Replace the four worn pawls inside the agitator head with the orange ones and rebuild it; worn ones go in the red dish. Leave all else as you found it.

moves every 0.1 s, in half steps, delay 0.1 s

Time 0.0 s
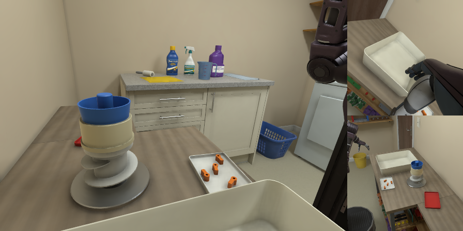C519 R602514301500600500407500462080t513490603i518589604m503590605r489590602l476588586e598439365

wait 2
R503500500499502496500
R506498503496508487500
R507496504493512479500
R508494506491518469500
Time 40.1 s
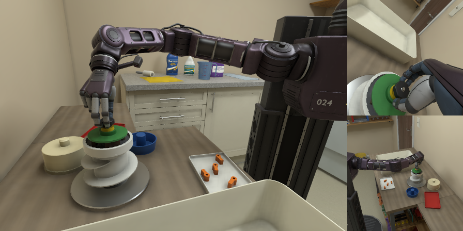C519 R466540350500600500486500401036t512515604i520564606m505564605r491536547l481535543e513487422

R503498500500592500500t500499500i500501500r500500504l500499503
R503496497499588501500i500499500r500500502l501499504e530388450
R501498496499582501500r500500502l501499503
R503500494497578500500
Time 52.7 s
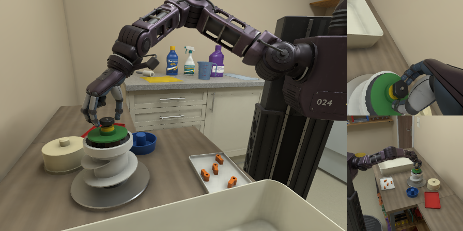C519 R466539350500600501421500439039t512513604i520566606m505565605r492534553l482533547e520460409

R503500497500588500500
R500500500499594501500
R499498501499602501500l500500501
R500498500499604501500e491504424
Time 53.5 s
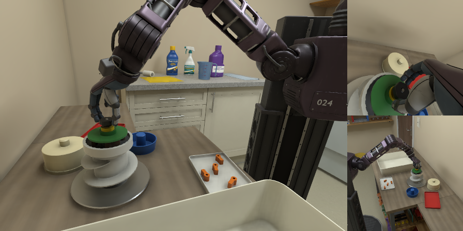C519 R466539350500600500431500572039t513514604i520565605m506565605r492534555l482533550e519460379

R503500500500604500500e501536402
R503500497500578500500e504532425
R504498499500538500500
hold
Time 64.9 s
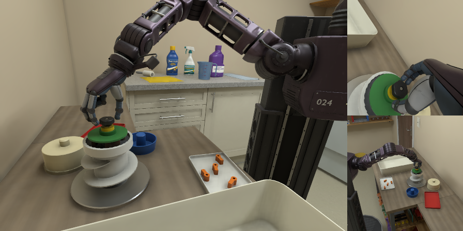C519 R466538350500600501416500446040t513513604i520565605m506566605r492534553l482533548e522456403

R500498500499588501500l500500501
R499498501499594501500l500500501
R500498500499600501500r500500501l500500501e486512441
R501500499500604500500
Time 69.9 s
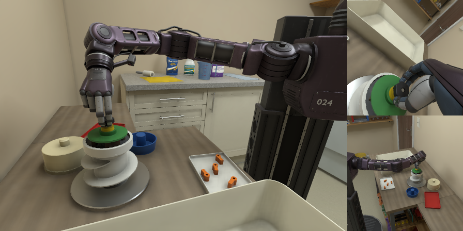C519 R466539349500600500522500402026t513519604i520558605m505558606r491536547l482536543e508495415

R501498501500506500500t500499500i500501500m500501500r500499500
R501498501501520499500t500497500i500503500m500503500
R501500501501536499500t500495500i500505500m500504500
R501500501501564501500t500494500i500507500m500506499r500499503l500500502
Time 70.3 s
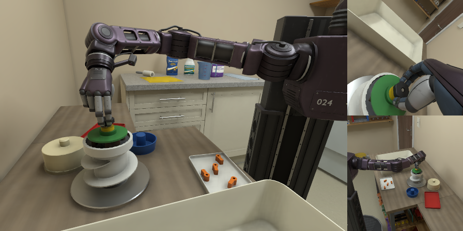C519 R466539350500600500513500401031t513517605i520560605m505561606r491535547l482536543e510493418

R503498500501588501500t500497500l500498504
R503498500500596500500i500502500m500502500r500498504l501498505e533414516
R504498499499594501500r500499505l500499503
R503498497499590501500
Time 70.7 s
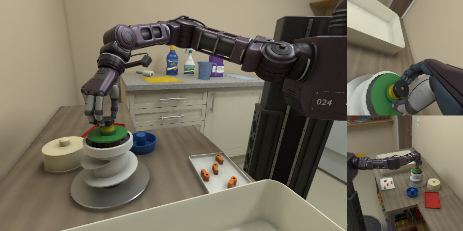C519 R465539351500600501455501411040t513513604i520566605m505566605r492534551l482534547e516476421

R503498494497584500500l500500501
R503500494497580500500r500500502l500500501
R504502496499580499500e518444417
R503500497499582499500l500500501
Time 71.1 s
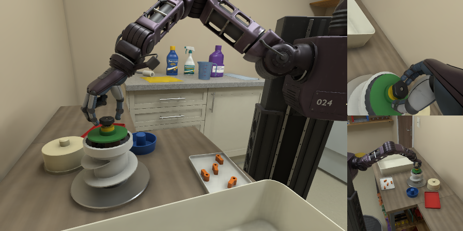C519 R466538350500600501414500450039t513513604i520566605m505565606r492533554l481534548e522456403

R499500501499588501500
R499500501499596501500l501499502
R501498499499604501500
R501498499500606500500l501500501e491510418
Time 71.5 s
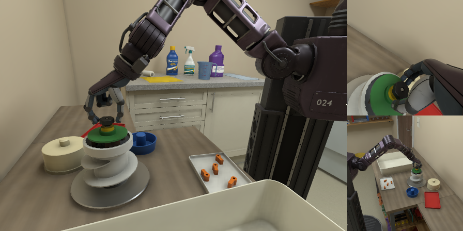C519 R466539350500600500401500511039t513513604i520566605m505565606r492533555l482533550e522455390

R503498500500604500500
R503500500500604500500
R503500500500604500500e490538419
R503500503501606501500l500499500e496542411
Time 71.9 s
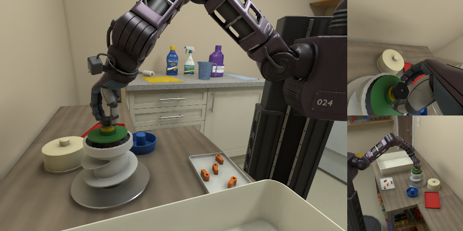C519 R466539350500600500435500576039t513513604i520566605m505565606r492533555l482533550e520460374

R504498499501584501500e501536422
R504498499500546500500
R503498500
hold
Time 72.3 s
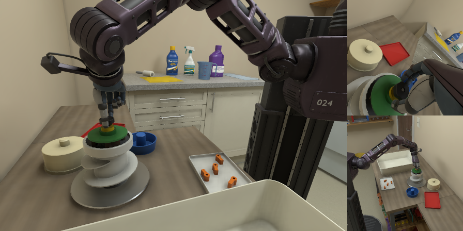C519 R466539349500600500478499598039t513513604i520566605m505565606r492533555l482533550e520465364

hold
R501500501500500500500t500505500i500495500m500494500
hold
Ri500495500m500494500
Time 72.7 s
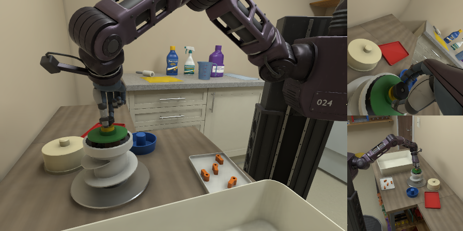C519 R466539350500600500478500598035t513515605i520563606m505562606r492533555l482532550e520465364

R503498500t500504500i500494500m500494500
Rt499499500i500494500m500494500
Ri500494500m500499499
Rt500508499i499497499m500495498
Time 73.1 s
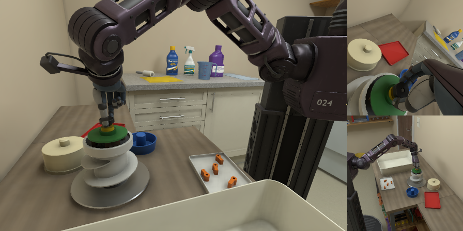C519 R466539350500600500478500598029t513516605i520558606m505558607r492533555l482532550e520465364

Rt501518496i499494498m500492496r500501498l500500498
R501498499500494500500t502522494i499492497m500490496r500500497l501500498
R501498501500460500500t501517496i499493498m499491497e511476514
R501498501500420500500t501515496r500500498l501501498e514456545
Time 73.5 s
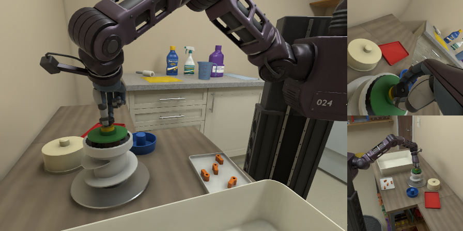C519 R466539350500600500474500597026t513519604i520557605m506558606r492534553l482532548e521463365

R503496503500396500500r500500498e500460591
R503498503500390500500t501518495i499492498m500490497r500500498l500500498e486480622
R501498501500390500500t500520494i499491497m500490496r500500498l500500498
R503498500500388500500t499523493i499490497m500490496r500500498
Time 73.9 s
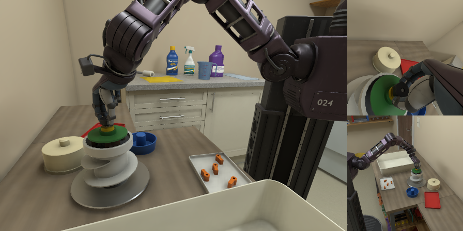C519 R466539350500600500417500556026t515518604i520557605m505557605r492534551l482533546e520457385

R503498500500388500500r500500498l500500498
R503498500500390500500r500501498l500501498
R501498501500400500500i499489497m500489495
R501498501500412500500
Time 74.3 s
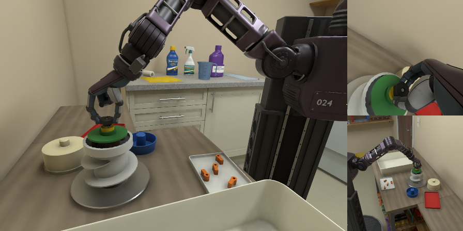C519 R466539350500600500404500473025t514519604i520558605m505558605r492534548l482534544e521458403

R503498503500420500500
R501498504500426500500t499521494m500488496r500501499l500501499
R500498503500428500500
R500498503500428500500
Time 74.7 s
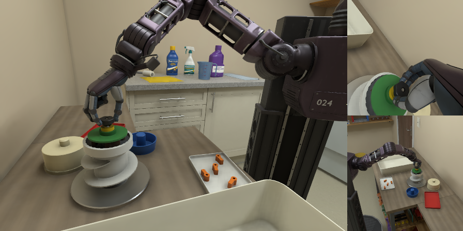C519 R466539350500600500427500432025t514520604i520558605m505558605r492535548l482535543e518468417

R501498501501418499500
R501498501501406499500
R501498501500396497500
R501498501500394497500
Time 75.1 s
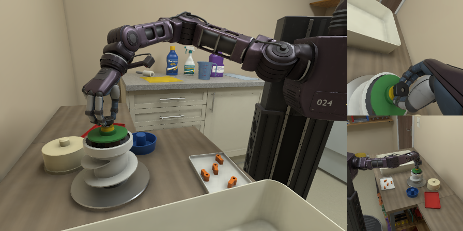C519 R466539350499600500478500402026t514520604i520558605m505558606r492535547l482535543e512489421

R503498500499422499500
R503498500500464500500
R503498503501492499500
Rt498520494i498490497m500489496r499501499
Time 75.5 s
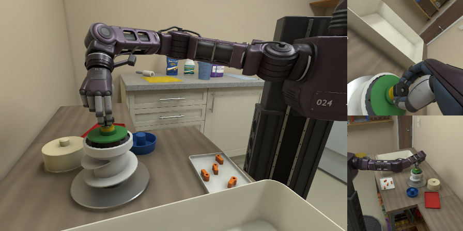C519 R466539349499600499522500403025t514519604i520558605m505558606r492535547l482535543e508495415

Rt498516496i499492498m500491497
R501498501t499510498i499495499m500494498
R501498501500504500500t500502500i500499500m500499500r501499500
R501498501500510500500t501498500i500502500m500501500r501499501
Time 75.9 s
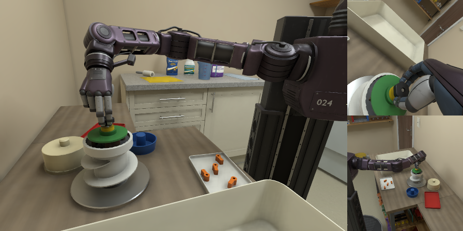C519 R466539349500600500522500402027t513519605i520558605m505558606r491536547l482535543e508495415

R501498501500526500500t501497500i500504500m500503500
R501500501501548501500t500494500i500506500m500507500r500500501l500500501
R501500501501576501500i500506500m500507499r500500503
R503498500500592500500t499497500i500504500m500504499r500499503l500498504e531426528
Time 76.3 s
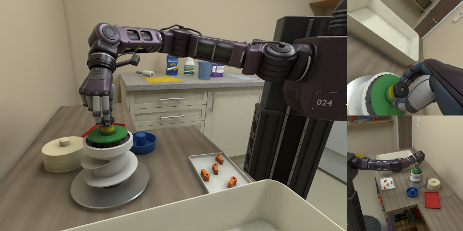C519 R466539350500600501498501400036t513515605i520563605m505563606r492535548l482535543e512489421

R504498499500596500500i500501500r500499506l500499503
R504498499500592500500m500499500l501498505
R503498497497586500500t500501500
R501498496497582500500r499500502l501499503
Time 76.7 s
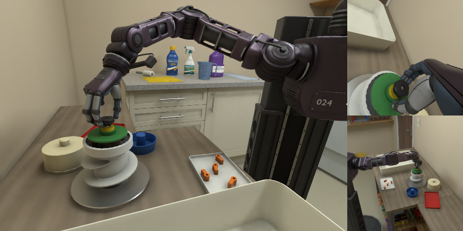C519 R466538351500600501431501427040t513513605i520565605m505566605r492534554l482533548e518468417

R503500494497580500500e525416404
R504500496499584501500l500500501e513454422
R503500497499588501500r500500501
R499498501499596501500
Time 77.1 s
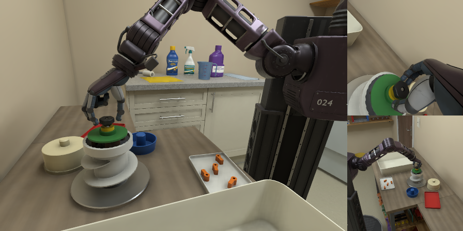C519 R466538350500600501405500468039t513514605i520565605m505565605r491534555l482533550e522456401

R499498501499602501500e494498424
R501498499500606500500
R503500497500606500500
R503500500500606500500e490522417
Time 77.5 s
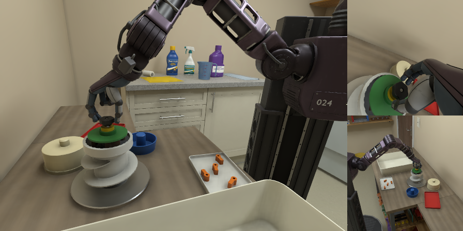C519 R466538350500600500408500539039t513514605i520565605m505565605r492534556l482533550e520457385

R501500501500604500500e493528414
R503498500500604500500e496534414
R503500500500598500500e500540415
R504500499500566500500
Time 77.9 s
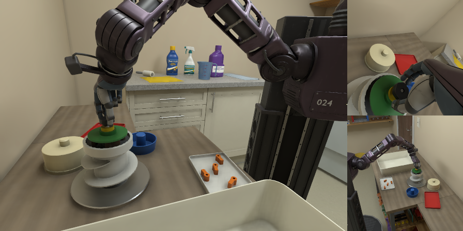C519 R466538350500600500467500594039t513514605i520565605m505565605r492534556l482533550e520463367

hold
hold
hold
R501498501
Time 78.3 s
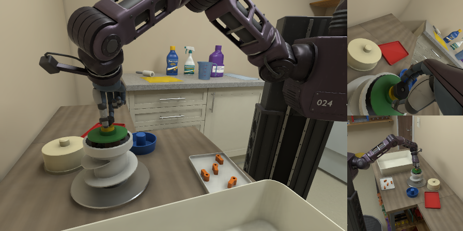C519 R466538350500600500478500598039t513514605i520565605m505565605r492534556l482533550e520465365

Rt500505500i500495500m500495500
hold
Rt500505500i500495500m500495500
Rt500505500i500495500m500495500
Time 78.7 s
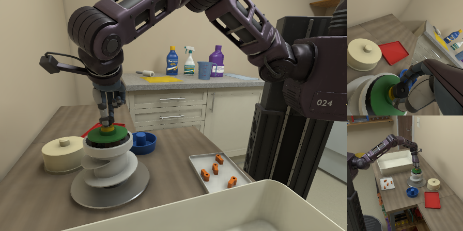C519 R466538350500600500478500597031t513517605i520561605m505561605r492534556l482533550e520465365

Rt500499500i500495500m500495500
Ri500497500m500499500
Rt500509498i499497499m500497498r500500499
Rt501519495i499494498m500494497r500500497l500500498
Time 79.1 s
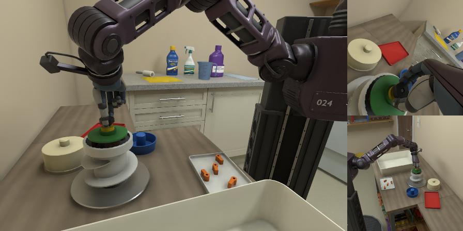C519 R466538350500600500478500597029t513517605i520558606m505559605r492534555l482533550e520465365

Rt502526492i498490497m500490496l501500498
Rt502523493
R503498503500482500500i499489497m500489496r500500498l501501498
R503498503500442500500r500500498
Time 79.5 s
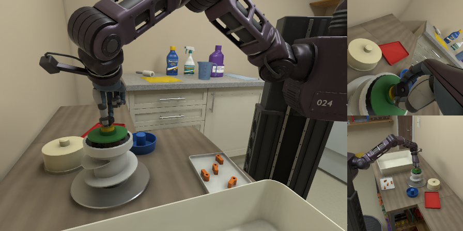C519 R466539349500600500474500596026t513520604i520558605m505558605r492534553l483533548e520464365

R503498503500410500500t501522493r500500498l500500498
R503498503500396500500e500466591
R501498501499394501500m499490497r500500498l500500498
R501498501497392500500
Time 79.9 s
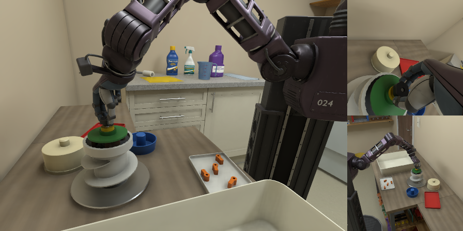C519 R466539350500600500419500558026t513519604i521557605m506558605r492534551l482533546e521457381

R504498501500392500500
R503498500500392500500r500501498l500501498
R501500501500414500500
R501500501500452500500
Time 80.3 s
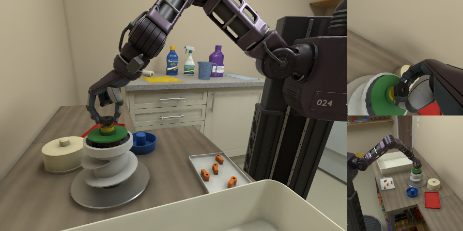C519 R466538350500600500400500491025t513520604i521558605m505559605r492534548l482534543e522456398

hold
Ri498489497m500489496r500501499l500501500
R501498501
hold
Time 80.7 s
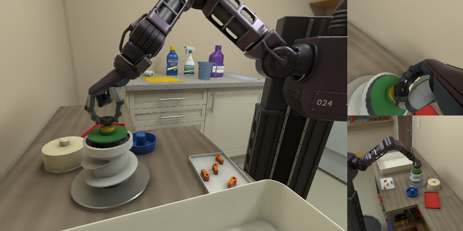C519 R466538350500600500401500484025t513520604i520558605m505558605r492535547l482535543e522456400

R501494501
R501488501
R501488501
hold
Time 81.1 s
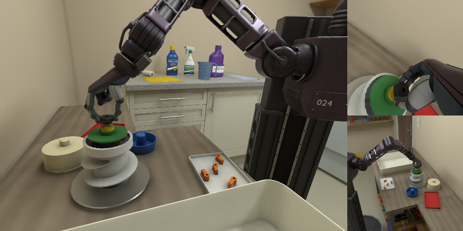C519 R466537350500600500401500484025t513520604i520558605m505558605r492536547l482535543e522456400

R503498500
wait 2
R503474500
R504450499500498500500
R518450493500494500500e511494528
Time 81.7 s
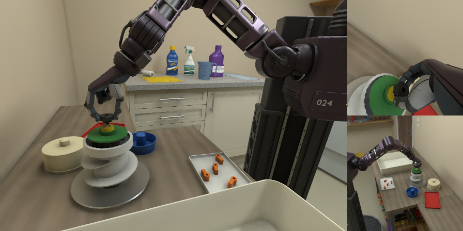C519 R466534350500600500401500485025t513520604i520558605m505558605r492536547l482535543e524454401

R534472483500488500500e506500525
R555512470500480500500
R571544460500472500500
R581566456500470500500
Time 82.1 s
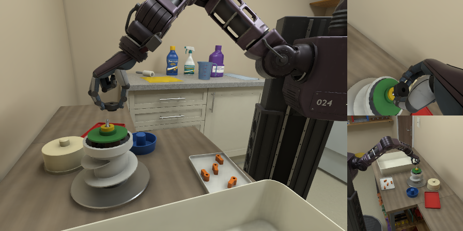C519 R474531346500600500403500474025t513520604i520558605m505558605r492536547l482535543e524454404

R578576459500472500500
R571584463500476500500
R565592466499476499500
R559596469499478499500
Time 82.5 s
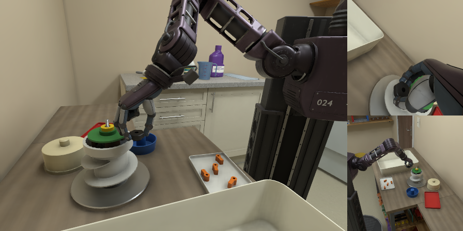C519 R489547338500600501410500456025t513520604i520558605m505558605r492536547l482535543e516464401

R558596470500480500500
R547594476500484500500
R535592482500488500500
R518582490500492500500
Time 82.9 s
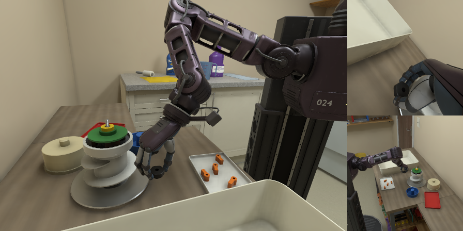C519 R500569332500600501417500444025t513520604i520558605m505558605r492536547l482535543e507485398

R508568497
R503544500
R503528500
R503514500
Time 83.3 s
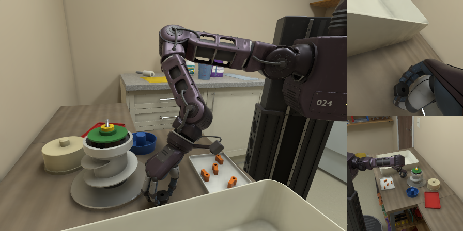C519 R500579332500600501418500443025t513520604i520558605m505558605r492536547l482535543e504496398

R500504500
hold
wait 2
Rt501511498i499494499m500494498
Rt500501500i500499500m500499500
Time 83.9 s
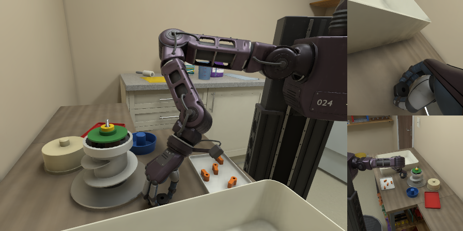C519 R500580332500600500418500443026t513520604i520558605m505558605r492536547l482535543e504497398

Rt500498500i500502500m500502500
R503500500t500496500i500504500m500504500
Rt500491500i500511500m500511500r500500501l500500501
Rt500485500i500515500m500515500r500498503l500500503
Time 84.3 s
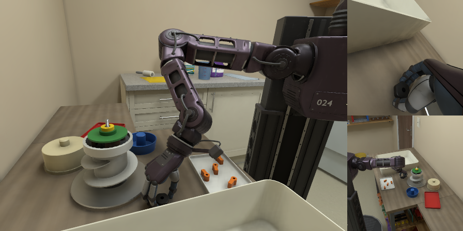C519 R500581332500600501418500443035t513515604i520562605m505563605r492536547l482535543e504497398

Rt500489500i500511500m500511500r500499505l500499503
Rt500494500r500499503l501498505
Rt500499500r500500502l501498503
Rr500500502
